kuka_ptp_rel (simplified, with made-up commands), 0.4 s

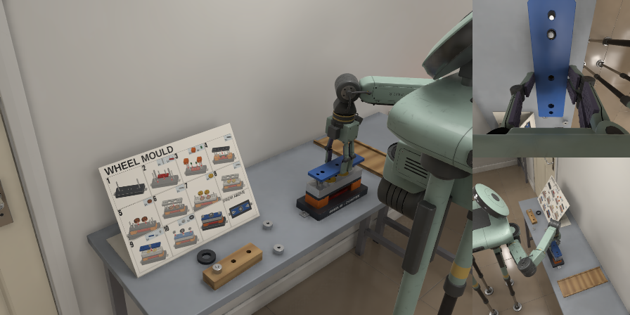R joints 92 109 -69 134 -62 91 135, 523 -101 143, 0 0 -100, -100 0 0, 58. Torso joints 618. Base. Camera -223 896 865, 67 -54 -50, -62 -78 0

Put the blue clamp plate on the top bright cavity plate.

PTP_REL {A1 0.00, A2 -0.43, A3 -1.32, A4 0.84, A5 -1.21, A6 -0.91, A7 0.31}
GRIP(48.0)
